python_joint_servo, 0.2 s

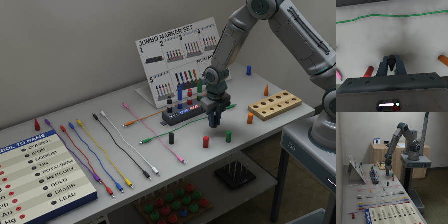R joints 54 41 -6 118 11 22 15, 287 -374 48, 0 1 -100, -99 -12 0, 19. Torso joints 548. Base. Camera 1008 775 1055, -34 -74 -58, -90 43 -2
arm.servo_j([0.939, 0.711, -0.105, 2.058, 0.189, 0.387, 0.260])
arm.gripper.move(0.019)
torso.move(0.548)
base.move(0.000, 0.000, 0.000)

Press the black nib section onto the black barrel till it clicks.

arm.servo_j([0.927, 0.668, -0.116, 1.959, 0.145, 0.531, 0.311])
arm.gripper.move(0.000)
